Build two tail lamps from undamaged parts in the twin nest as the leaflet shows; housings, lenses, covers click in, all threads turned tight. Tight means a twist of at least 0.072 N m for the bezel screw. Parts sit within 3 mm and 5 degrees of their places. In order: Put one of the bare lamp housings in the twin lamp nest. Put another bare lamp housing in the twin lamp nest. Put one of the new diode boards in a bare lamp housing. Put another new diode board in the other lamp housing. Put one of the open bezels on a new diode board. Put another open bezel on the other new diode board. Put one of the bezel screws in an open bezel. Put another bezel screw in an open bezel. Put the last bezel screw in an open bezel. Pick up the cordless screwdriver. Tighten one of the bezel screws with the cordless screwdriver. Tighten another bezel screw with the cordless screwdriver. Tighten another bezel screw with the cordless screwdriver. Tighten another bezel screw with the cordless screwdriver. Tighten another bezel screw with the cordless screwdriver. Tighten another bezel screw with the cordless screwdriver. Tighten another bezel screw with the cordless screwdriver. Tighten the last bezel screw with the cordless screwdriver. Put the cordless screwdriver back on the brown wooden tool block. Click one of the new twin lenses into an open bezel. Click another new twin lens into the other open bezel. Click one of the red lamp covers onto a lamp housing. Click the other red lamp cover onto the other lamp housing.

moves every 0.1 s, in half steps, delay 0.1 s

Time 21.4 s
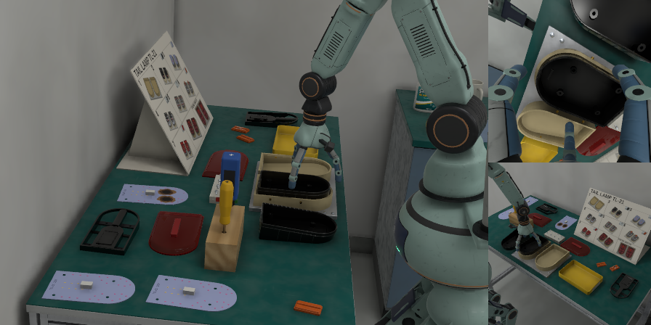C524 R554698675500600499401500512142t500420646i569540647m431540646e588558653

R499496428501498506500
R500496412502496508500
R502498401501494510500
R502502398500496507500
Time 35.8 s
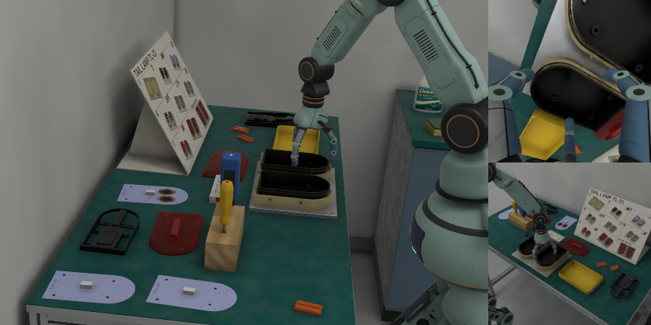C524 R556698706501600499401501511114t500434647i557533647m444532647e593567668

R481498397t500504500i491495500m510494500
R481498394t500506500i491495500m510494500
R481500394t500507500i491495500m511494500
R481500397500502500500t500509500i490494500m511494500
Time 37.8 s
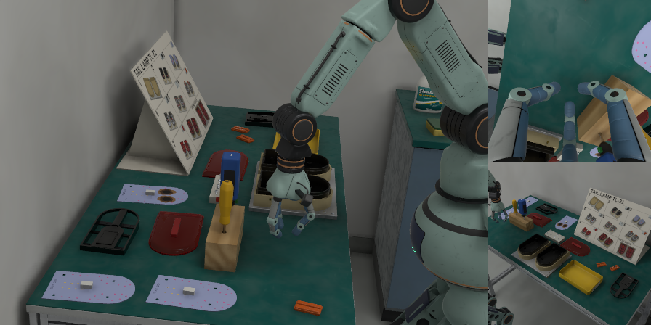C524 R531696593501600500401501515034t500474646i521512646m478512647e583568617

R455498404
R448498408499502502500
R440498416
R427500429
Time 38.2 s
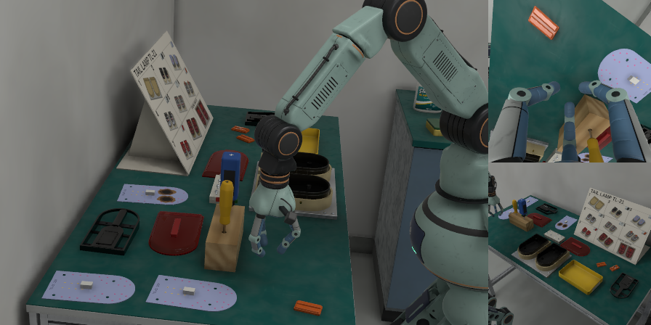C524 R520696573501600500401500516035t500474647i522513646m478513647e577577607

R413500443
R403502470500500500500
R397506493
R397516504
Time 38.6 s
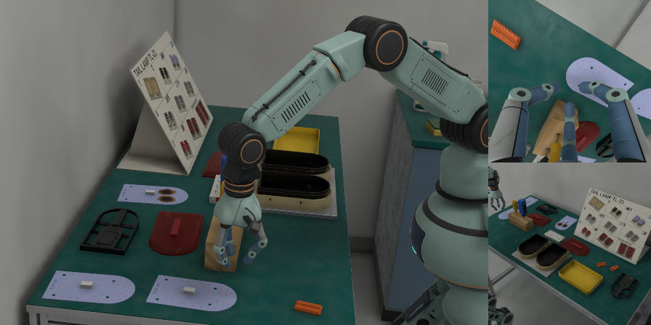C524 R500696565501600501401501516035t500474647i522513646m478513647e567593602

R406528505
R427542505
R453550503
R477540502
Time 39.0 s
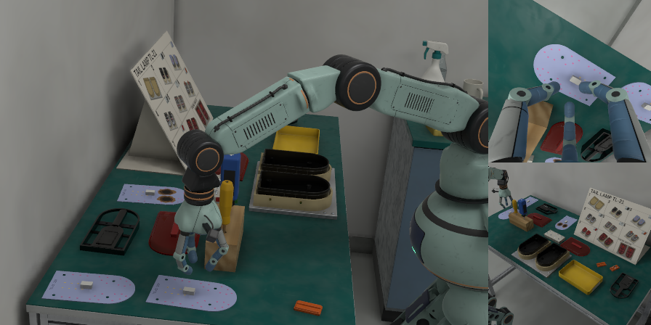C524 R484705566502600501401501516035t500474647i522513646m478513647e558613600

R493524500
R497512501
hold
R500502500
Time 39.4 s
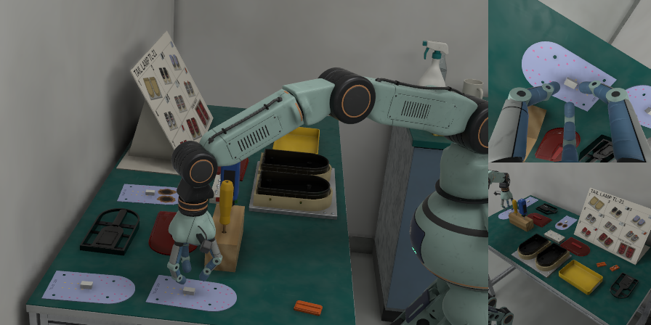C524 R483708566501600500401501516035t500474647i522513646m478513647e557616600

hold
hold
hold
R501508498
R503520499
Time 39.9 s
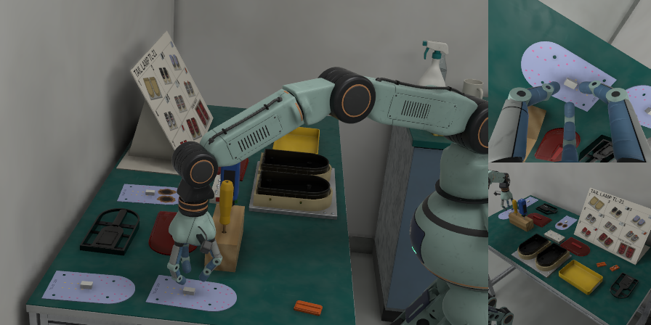C524 R483708566500600500401500516035t500474647i522513646m478513647e557616600

R503532499
R500536500
R500530500
R500520500
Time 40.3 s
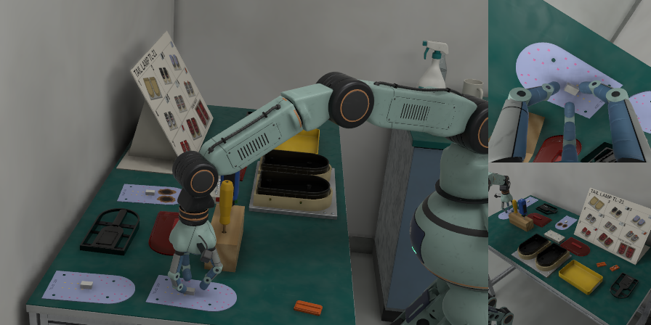C524 R484715566501600500401501516035t500474647i522513646m478513647e556620599

R500510500
hold
hold
Rt500505500i497498500m505498500
hold
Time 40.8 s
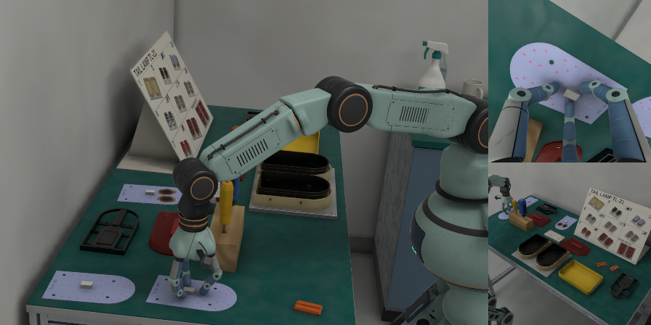C524 R484717566500600500401500516035t500474647i522513646m478513647e556621599

Rt500505500i497498500m505497500
Rt500505500i496498500m505497500
Rt500505500m504497500
Rt500505500i496498500m504497500
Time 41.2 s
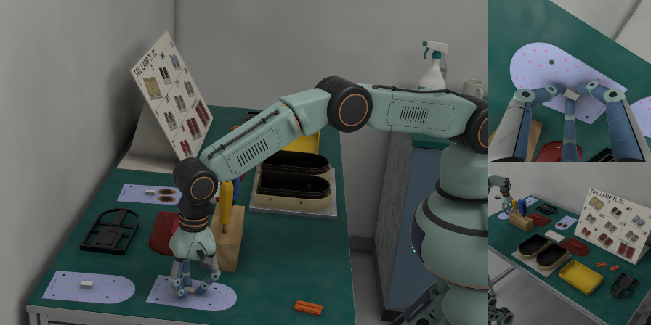C524 R484717566500600500401500516023t500481647i518511646m484510647e556621599

Rt500505500i496498500m505497500
Rt500505500i496498500
Rt500500499i496498500m502499500
Rt500503499i498498499m503498498
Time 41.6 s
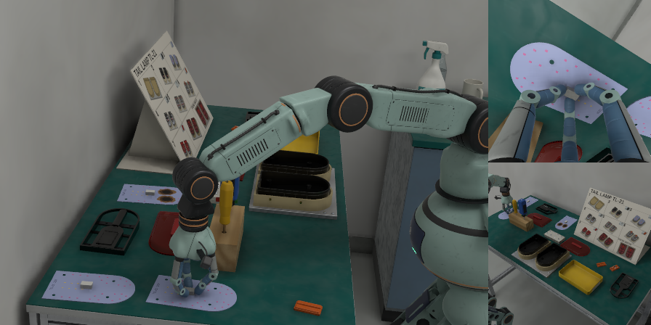C524 R484717566500600500401500516016t500485647i514508647m487507647e556621599

Rt500507496i492495495m510494494
Rt500513494i486492492m515491491
R500498500t500514493i484492491m517491490
R500486500t500512494
R503470499
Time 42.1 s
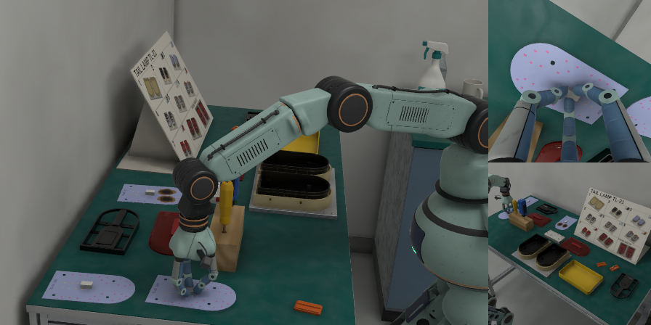C524 R484716566501600500401500516010t500488645i513507646m488506646e556620600

R511442498t500510495
R524422496
R551420495
R579434492
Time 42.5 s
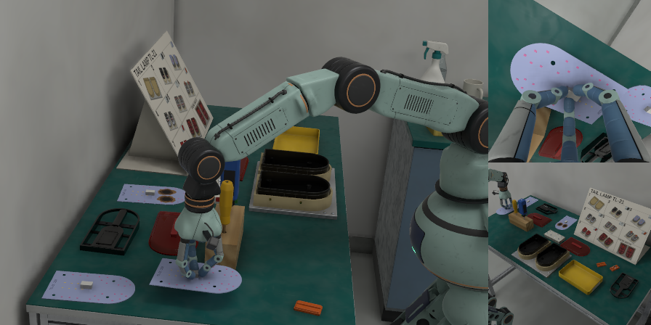C524 R489702565500600500401500516010t500488645i513507646m488506646e561604601

R598458490
R606478491
R606490510
R602494531
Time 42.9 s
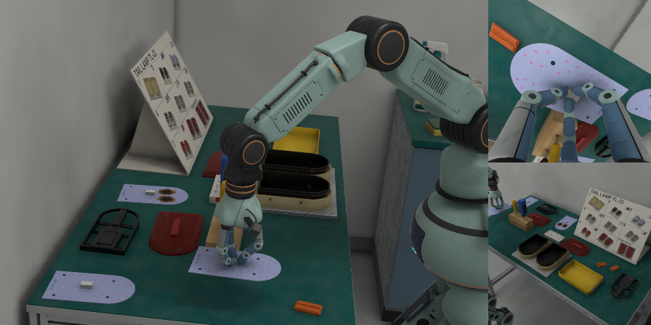C524 R511695564500600500401500516010t500488645i513507646m489506646e573584602

R588496560
R571496582501498498500i484493491m517493491
R555496595
R545496603
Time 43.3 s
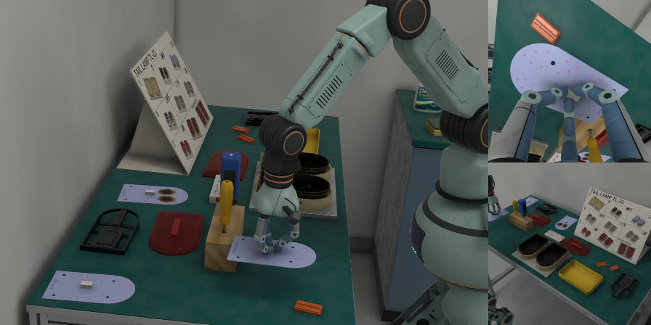C524 R528694581500600500401500515010t500489645i513507646m489506646e582571612

R535494607499498497500
R528494607
R523496611
R522496610
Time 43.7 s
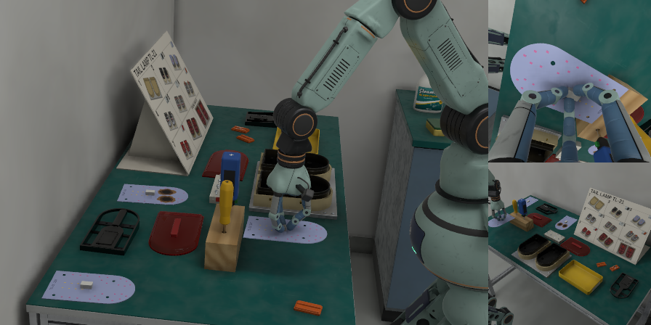C524 R534693604500600499401501514010t500489645i513507646m489506646e587564623

R518494612502498501500
R514494610t500509496i483494491m517494491
R513496611503498499500
R513496611
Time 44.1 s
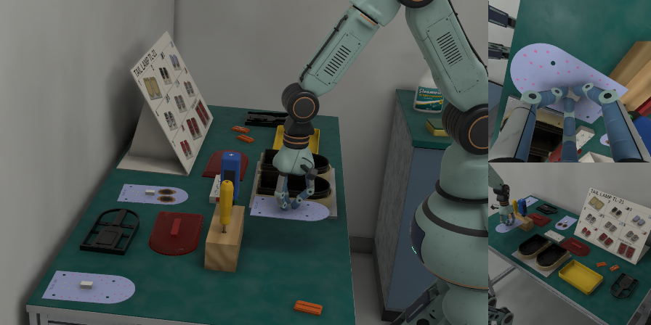C524 R538692628500600499401500513010t500489646i513508646m489506646e591560634

R513494611
R512494610501498498500
R512496610
R513498611m518494490
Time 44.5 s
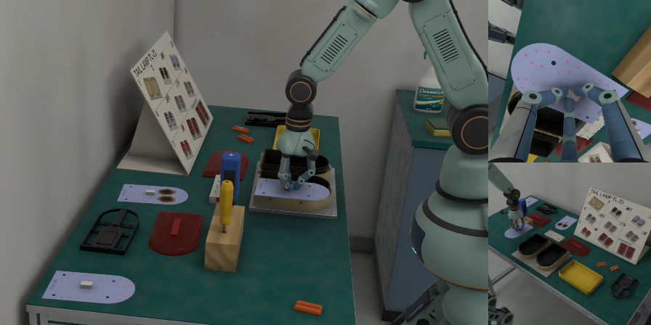C524 R541691655500600499401501512010t500489646i513508646m489506646e593559643

R513504611
R514510607503498499500
R509522589
R507532567
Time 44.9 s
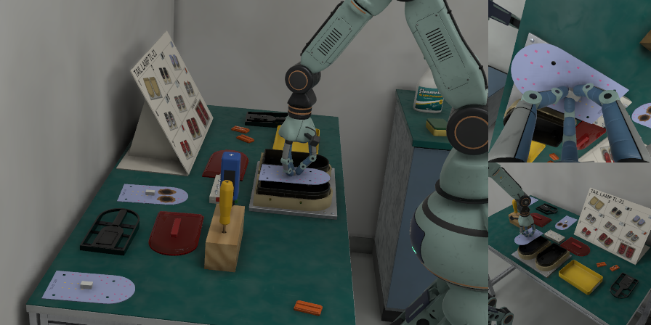C524 R544693675500600499401501511010t500489646i513508646m489506646e592562652

R503532535
R500524512
R499514502
hold
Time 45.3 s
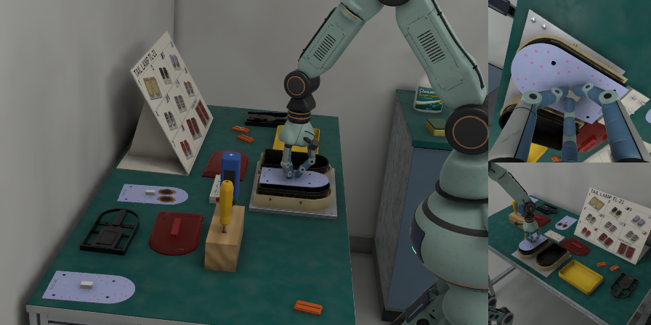C524 R544699679501600500401501511010t500489646i513508646m489506646e588565655

Rt500508496i482494490
hold
hold
R503506499502498501500
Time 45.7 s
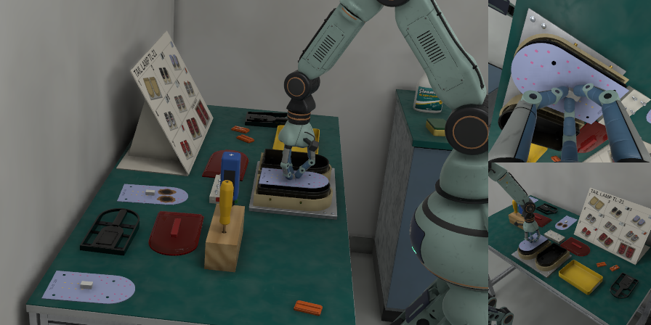C524 R544699679501600500401501511010t500489646i513508646m489506646e588565655

R503514499503498502500
R503524499
R502530501
R500528500t500507496m518495490
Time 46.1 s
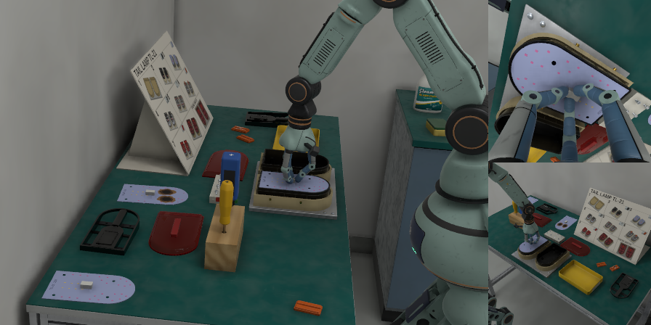C524 R545704679500600501401500510010t500489646i513508646m489506646e586567656

R500518500
R501510498
R500504500
hold
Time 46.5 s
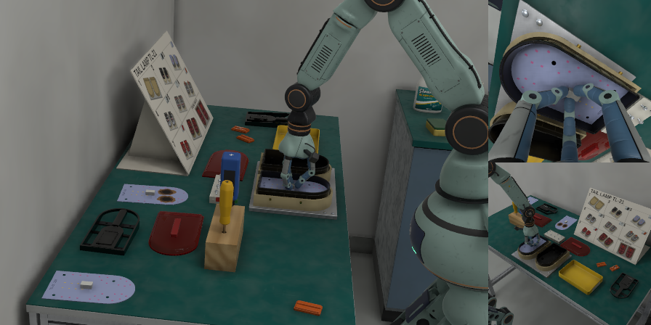C524 R545706679500600501401500510010t500489645i513508646m489506646e584569657

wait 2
R500494500
R500486500
R500478500
R500474500
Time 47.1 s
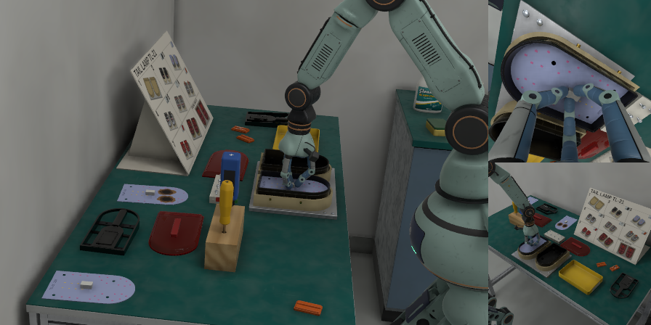C524 R545704679500600501401499510010t500489645i513508646m489506646e586567656

R500478500
R500484500
hold
R500498500t500506497m519496490
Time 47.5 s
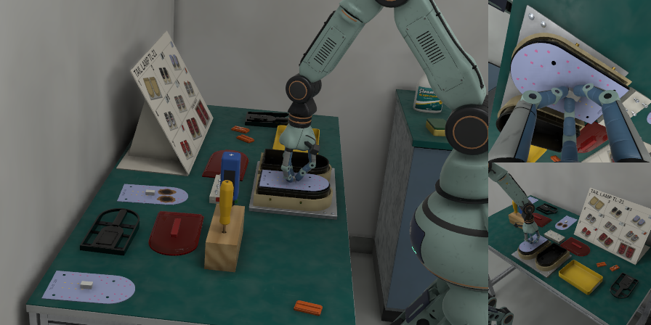C524 R545700679500600501401499510010t500489645i513508646m489506646e588565655

hold
hold
hold
R500506500499500502500
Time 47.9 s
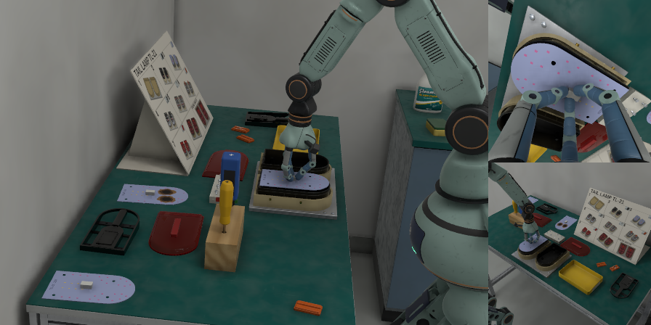C524 R545700679500600501401500510010t500489645i513508646m489507646e588565655

R500516500501498503500
R500524500i482495490
R500526500
R500520500
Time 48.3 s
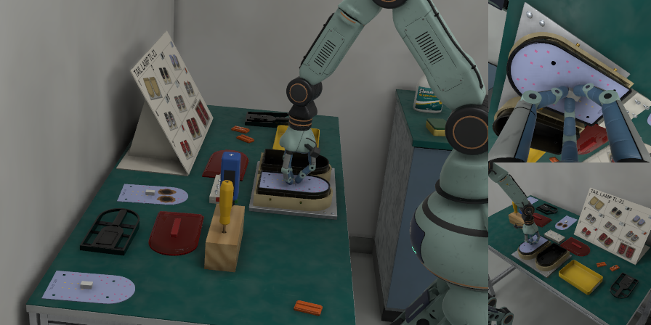C524 R545704679499600502400498509010t500489645i513508646m489507646e586567657

R500512500
R500506500
Rt500505498
hold
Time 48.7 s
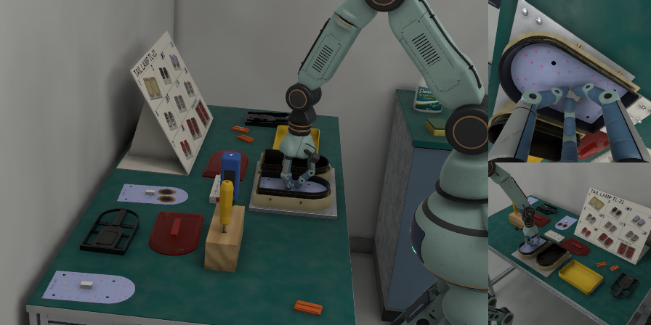C524 R545706679499600502400498509011t500489646i513508646m489507646e584568657

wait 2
Rt500503499i490497496m510498496
Rt500500499i499500500m501500500
Rt500498500i502501500m498501500
Rt500496500i503502500m497502500
Rt500490501i507504500m493505500
Ri508505500m492505500
Rt500491501i508505500
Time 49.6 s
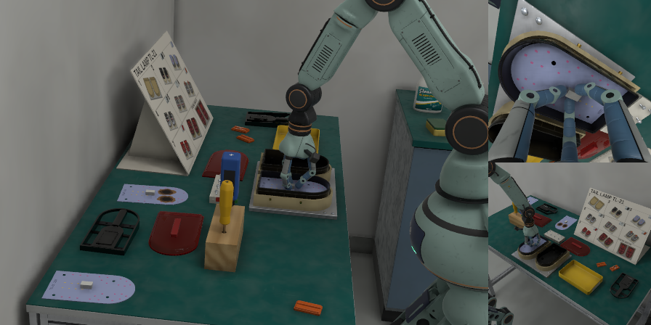C524 R545706679498600502400498509022t500483646i518510646m484509646e585568657

Rt500493501i504502501m497501500
Ri499499501
Rt500495501i497498500
R500496500t500505498i494496497m507496497
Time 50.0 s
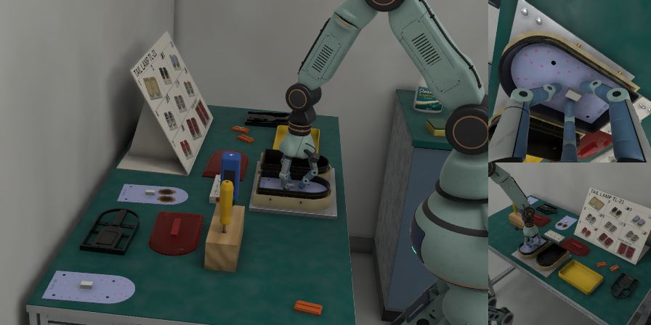C524 R545706679498600502400498509033t500476646i523513647m479512646e585568657

R502484501t500514495i486491493m516491492
R500476500t500521491i479488488m523487487
R500478500t500515493i483491491m517490490
R500484500t500489505i510506506m488507507
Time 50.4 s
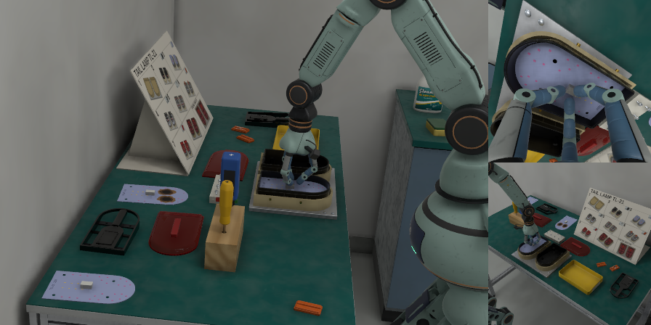C524 R545703679498600502400498509000t500491641i508504639m495503639e587566656

R500490500m485509508
hold
hold
Rt500499500
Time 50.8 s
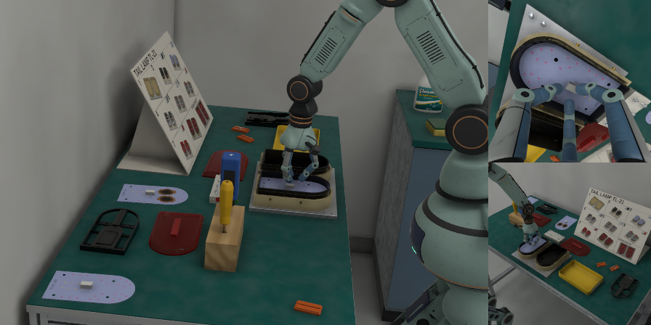C524 R545701679498600502400498509028t500477647i519511646m482510646e588565655

hold
hold
hold
R500492500t500497500i502502500m497502500
R500480500
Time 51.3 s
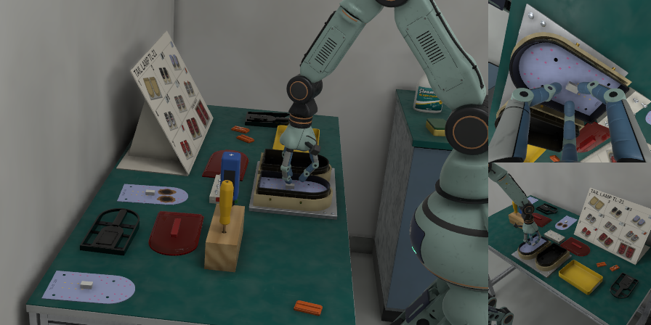C524 R545700679498600502400498509030t500477647i520512647m480511646e588565655

R500464500
R500452500
R500450500i501500500
R500454500
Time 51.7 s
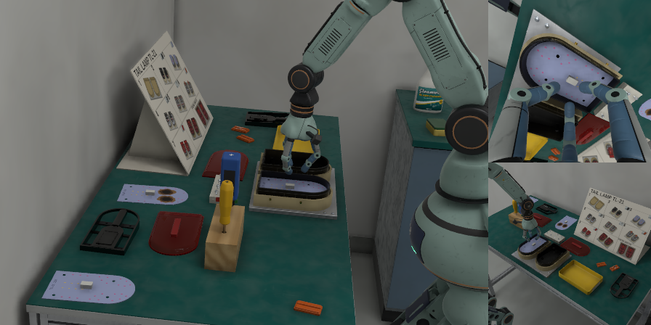C524 R545691679498600502400498509035t500474647i522513647m478513646e594560653

R500466500
R500480500
R500492500
hold
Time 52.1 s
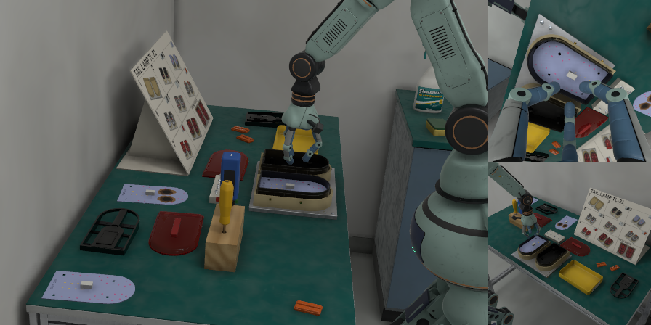C524 R545686679498600502400498509036t500474647i523513647m478513646e597558651

hold
hold
B505504500
B513511500
B523519500
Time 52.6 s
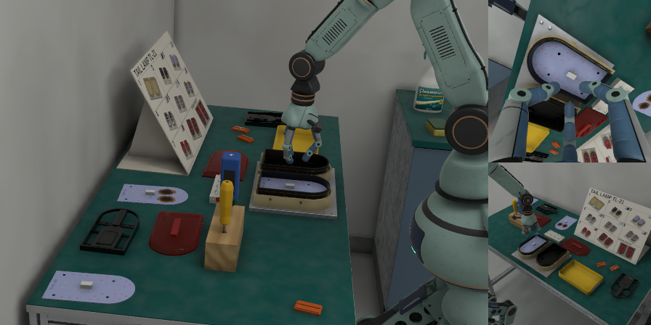C524 R543686678498600501400498509036t500474647i523513647m478513646e595558649

B531525500
B538530500
B541532500
B540532500
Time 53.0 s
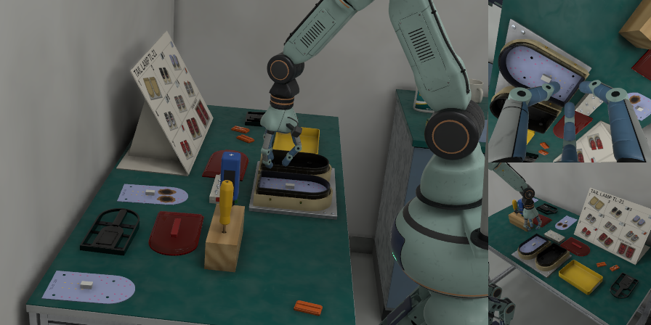C524 R525686667498600502400498509036t500474647i523513647m478513646e578558639

B537530500
B533526500
B525520500
B517514500
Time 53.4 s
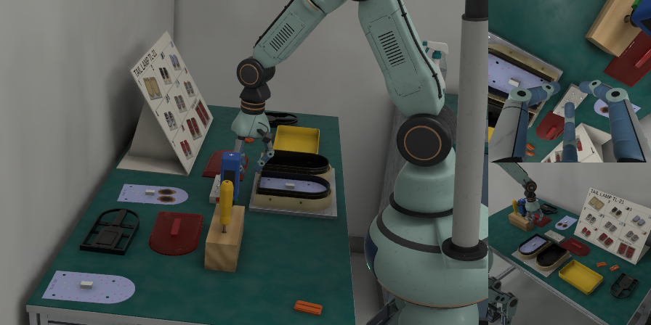C524 R509686657499600502400499509036t500474647i523513647m478513646e563558629

hold
hold
hold
hold
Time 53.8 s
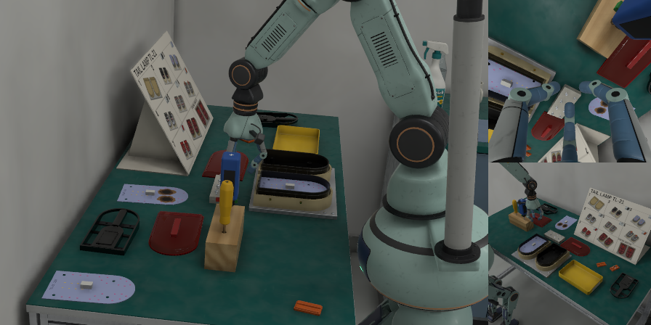C524 R509686656498600502400498509036t500474647i523513647m478513646e561558628

hold
hold
hold
hold
